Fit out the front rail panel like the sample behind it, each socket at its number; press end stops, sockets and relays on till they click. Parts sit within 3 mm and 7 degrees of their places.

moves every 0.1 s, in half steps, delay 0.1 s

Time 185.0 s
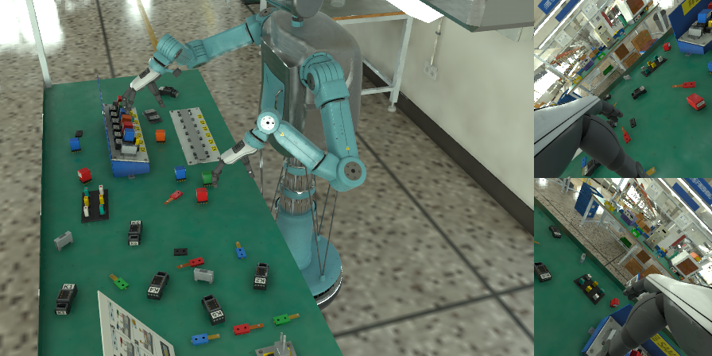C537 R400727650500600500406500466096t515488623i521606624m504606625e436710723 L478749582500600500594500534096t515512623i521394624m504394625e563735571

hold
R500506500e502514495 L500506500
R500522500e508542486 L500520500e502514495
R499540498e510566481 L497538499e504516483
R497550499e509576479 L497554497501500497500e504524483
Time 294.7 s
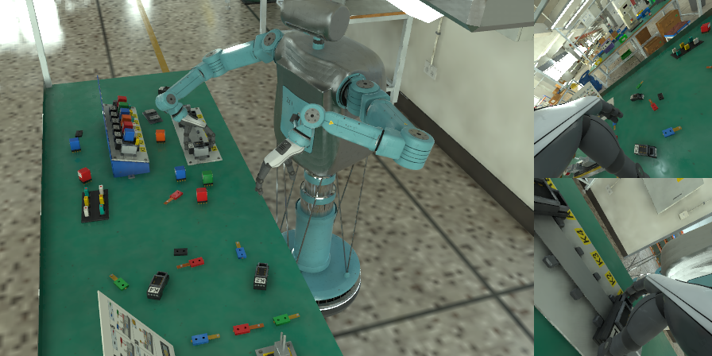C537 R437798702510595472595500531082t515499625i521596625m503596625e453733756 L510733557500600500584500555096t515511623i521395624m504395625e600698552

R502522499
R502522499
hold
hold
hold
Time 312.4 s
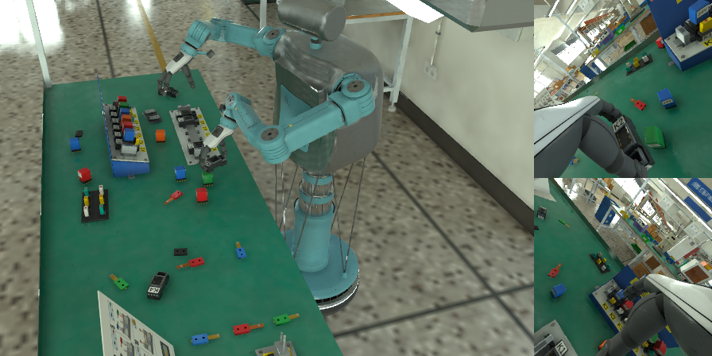C537 R421733703500600501412501452096t515488623i521604624m504605625e458707783 L455776649500600500573500568082t514502625i521405626m504404625e504727600

B508478438
Lt502477500m500509500 B509476432
B509474429
B509474429
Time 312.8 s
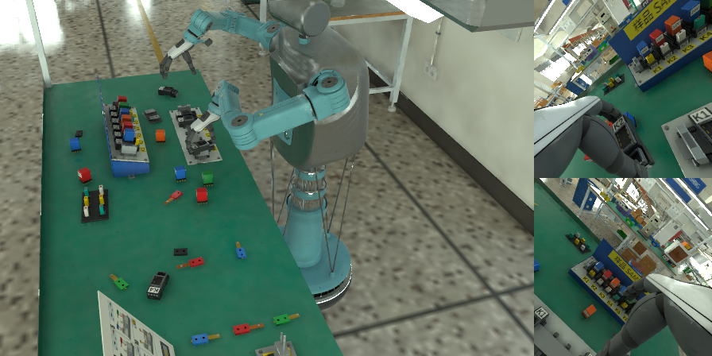C537 R419733738500600501404501471096t515488623i521604624m504605625e472707809 L441776678500600499585500552082t515502625i521405626m504404625e479727621

B508476433
B508479439
B507483449
R499500498 B505487461
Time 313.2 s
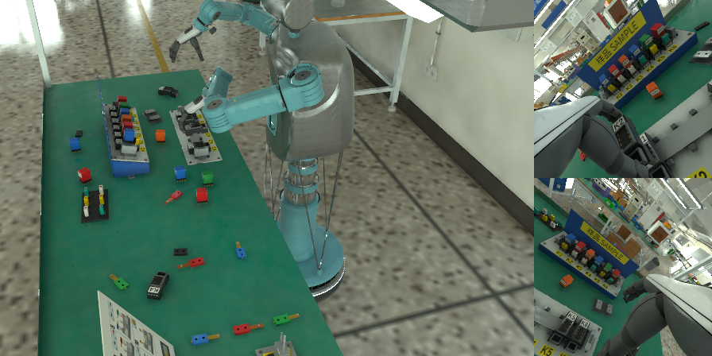C537 R424733771500600501401501490096t515488623i521604624m504605625e489706829 L434776707500600499594500535082t515502624i521405626m504405625e461727643

B503491474
R501498497500500500500 B502496488
hold
hold
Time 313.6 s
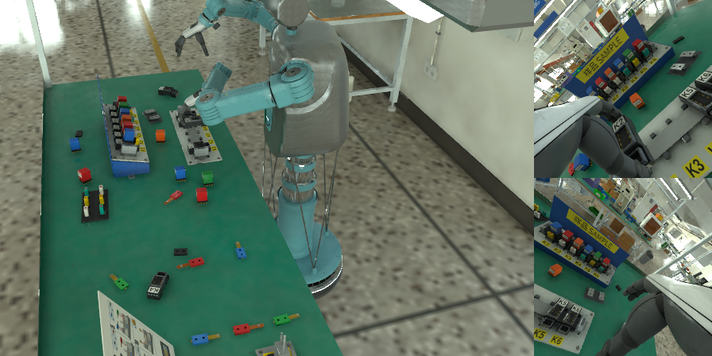C537 R426733778501600500400501495096t515488623i521604624m504605625e494707834 L434776715500600499595500530082t515502624i521405626m504405625e457727650

R500500500
hold
hold
hold
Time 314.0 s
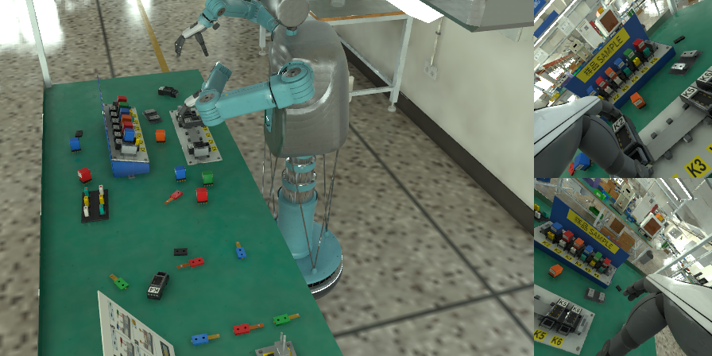C537 R426733778501600500400501495096t515488623i521604624m504605625e494707834 L434776715500600499595500530082t515502624i521405626m504405625e457727649

L499518498
L499536498
L500556500
L500564500503500501500
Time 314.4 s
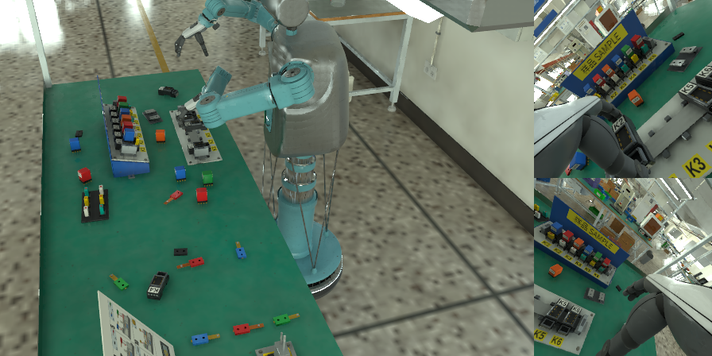C537 R426733778501600500400501495096t515488623i521604624m504605625e494707834 L433783714500600499595500531082t515502624i521405626m504405625e458730649

L502556499
L501538497
L500518500500500500500
hold
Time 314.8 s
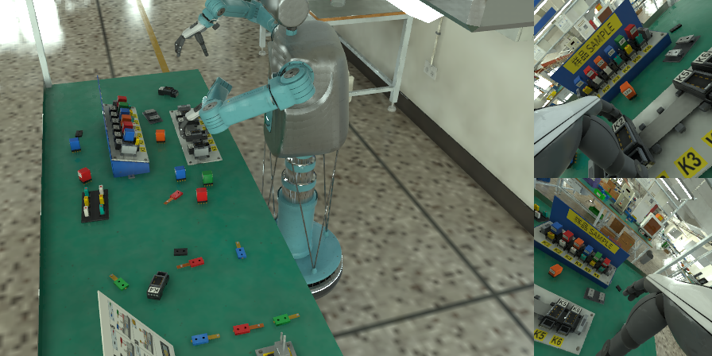C537 R426733778501600500400501495096t515488623i521604624m504605625e494707834 L434791714500600500595500531082t515502624i521405626m504405625e460734649

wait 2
L500502500t501471500i499519501
L498506501497500499500t501470500m500510500
L498512501496500500500
L500520500
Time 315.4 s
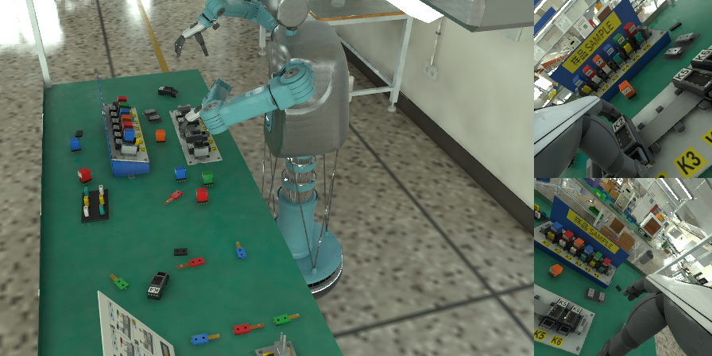C537 R426733778501600500400501495096t515488623i521604624m504605625e494707834 L433792714500600499595500531081t515501625i521405626m504404625e461735650

L499522498
L500518500
L500514500
L500514500
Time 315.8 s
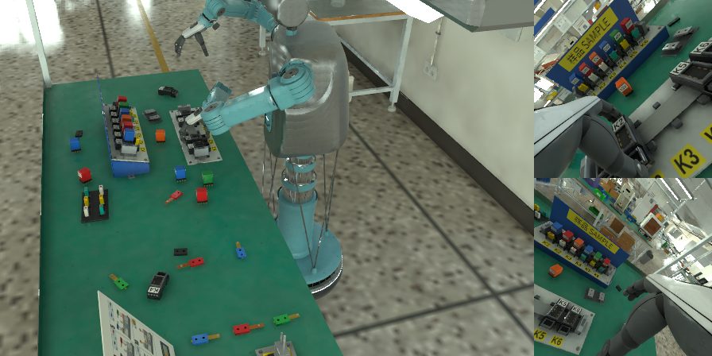C537 R426733778501600500400501495096t515488623i521604624m504605625e494707834 L433797714500600498595500530081t515501625i521405626m504404625e462737651

L500514500
L499518498
L501520497
L501524497
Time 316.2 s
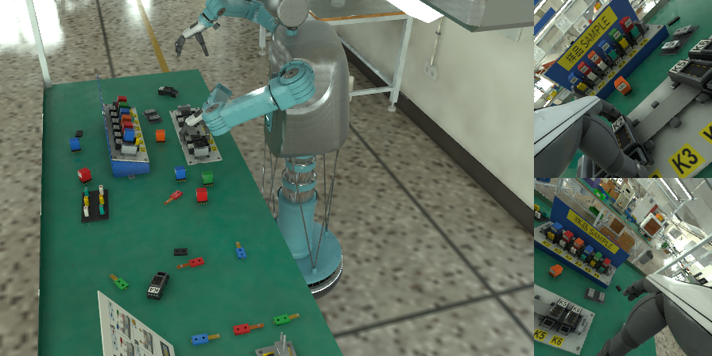C537 R426733778500600500400500495096t515488623i521604624m504605625e494706834 L433797714500600498595501531082t514502625i521405626m504405625e462737651

hold
L501522497499500498500
hold
hold
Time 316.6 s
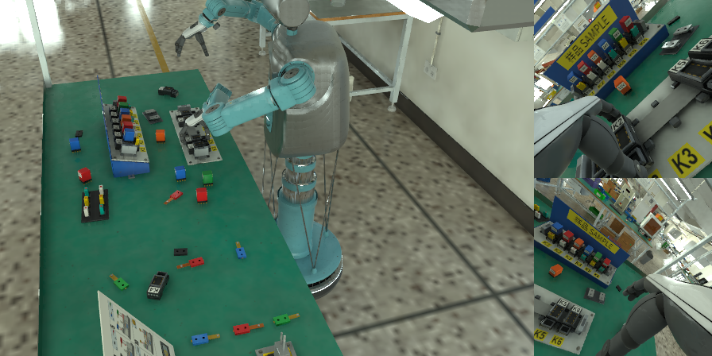C537 R426733778500600501400501495096t515488623i521604624m504605625e494707834 L433798714500600499595500531082t514502624i521405626m504405625e462737651

L501512497t501485501i500510501m500505500
L501502497t500499500i500501500m500501500e506510498
Lt500501500i500499500m500499500
L502502499t500501500i500498500m500498500
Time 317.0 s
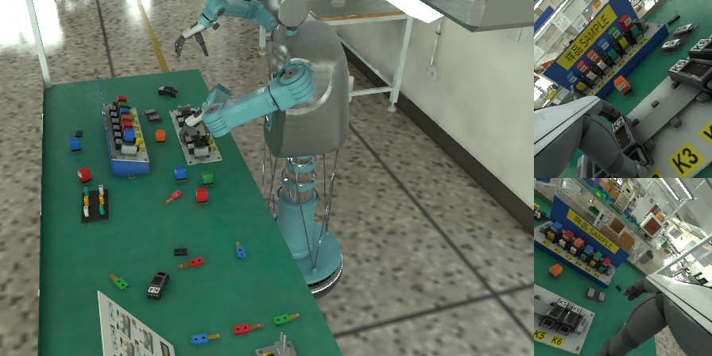C537 R426733778501600500400501495096t515488623i521604624m504605625e494707834 L433797714501600499595500531084t514503624i521404626m504404625e462738650

L502502499t500501500i500498500m500498500
Lt500502500i500498500m500497500
Lt500507499i500494499m500492500
L500498500t501506499m500493500
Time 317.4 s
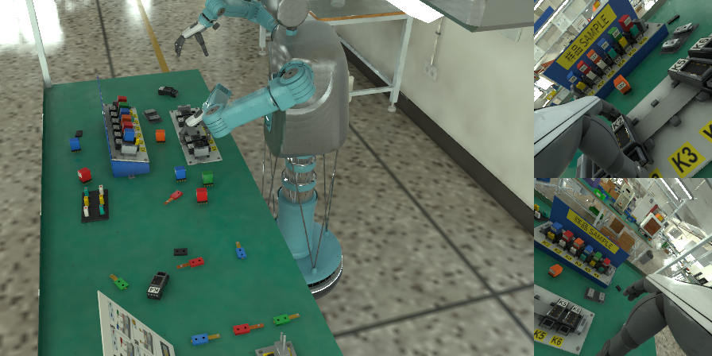C537 R426733778501600500400501495096t515488623i521604624m504605625e494707834 L434798714501600498595500531092t514507624i521400625m504399625e463739650

R491504510500502500500 L500480500i500495499
R481508522 L497456499i500498500e496494495
R469522537500506500500 L499428496e488482492
R462538546500508500500 L500408494500502500500e480466486
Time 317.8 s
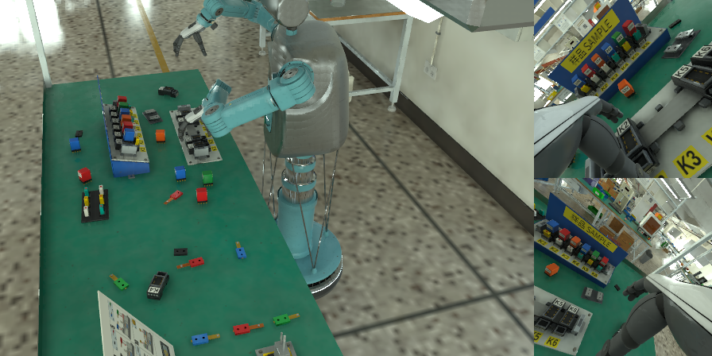C537 R422735782501600500400501497096t515488623i521604624m504605625e495707834 L433789714501600499595500531096t515511623i521395624m504395625e461737649

R455556551500510500500 L499390479500506500500e473448474
R454568554500512500500 L501382461500508500500e464418456
R457576550501514502500 L501384440500508500500e462388433
R459580550501514502500 L500394421500508500500e472364419
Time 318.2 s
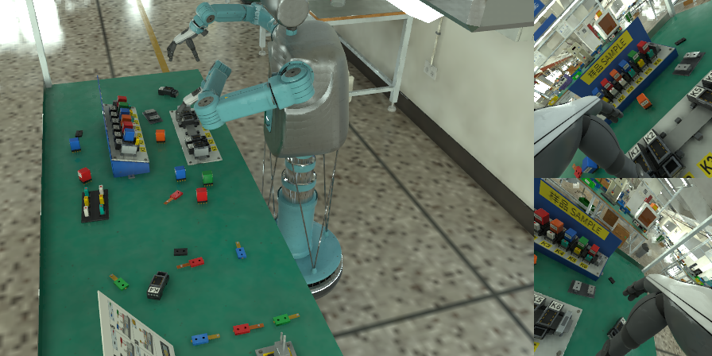C537 R413749793501600500400501505096t515488623i521604624m504605625e496710834 L433765706500600499597500526096t515511623i521395625m504395625e455720640

R458580548501514502500 L501406406499508498500e491360397
R458580548501516502500 L501418393499508498500e515384386
R460582547501516502500 L502430384499508498500e537426375
R458580548501514502500 L502440380499508498500e554458369
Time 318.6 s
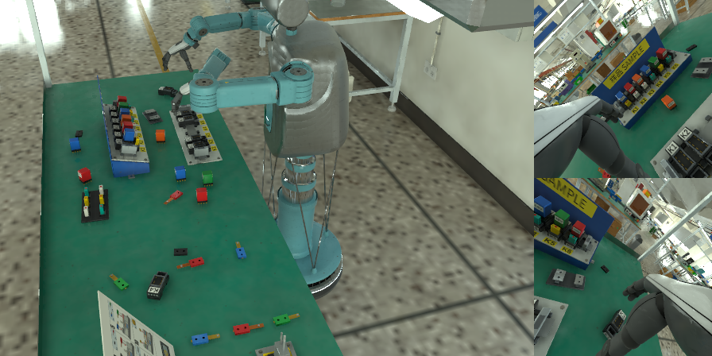C537 R405763803501600500401501515096t515488623i521604624m504605625e495714833 L433749688499600499598501520096t515511623i521395625m504395625e454700623

R457578550501514502500 L502450375501508497500e571474371
R453574552501514502500 L501458371499508498500e587484373
R455562551501512502500 L500466370500510500500
R459546545501508502500 L502472369500510500500
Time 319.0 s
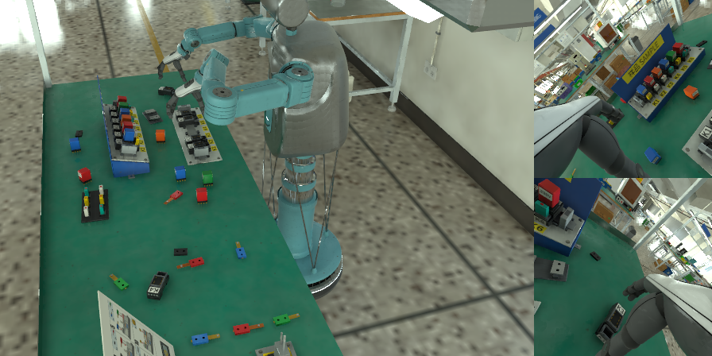C537 R395781815501600500403501525096t515488623i521604624m504605625e488722828 L434738658500600500599500513096t515511623i521395625m504395625e475694589

R466526536501506502500 L502478367499508498500
R474512527 L502482367499506498500
R485504516500502500500 L502488380500506500500
R494500507500502500500 L503494399500506500500
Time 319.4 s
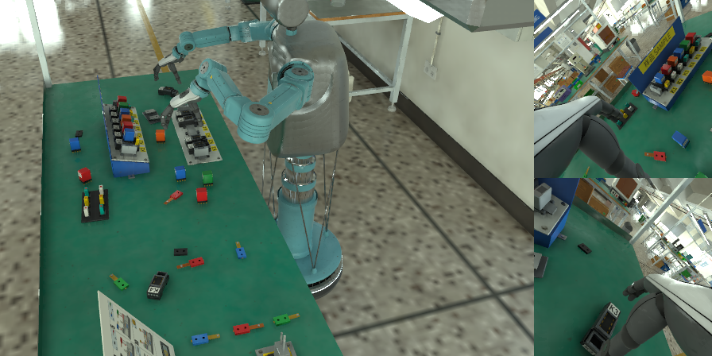C537 R390785821500600500404500528096t515488623i521604624m504605625e484725824 L434734631500600500600500507096t515511623i521395625m504395625e501696573

L502498425
L499498447500502500500
L500500470
hold
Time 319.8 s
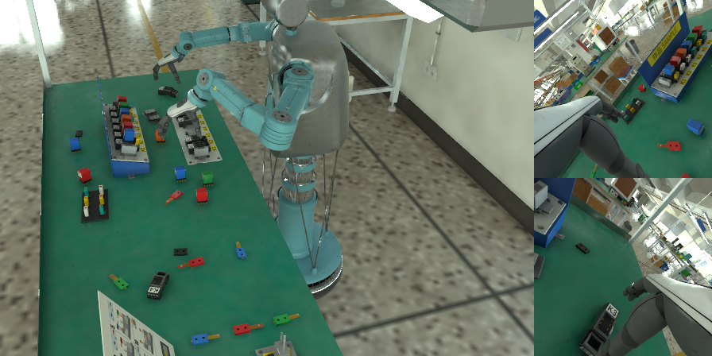C537 R389785821500600500404500528096t515488623i521604624m504605625e484725824 L434733618500600501600500505096t515511623i521395625m504395625e511697569

hold
hold
hold
R500522496
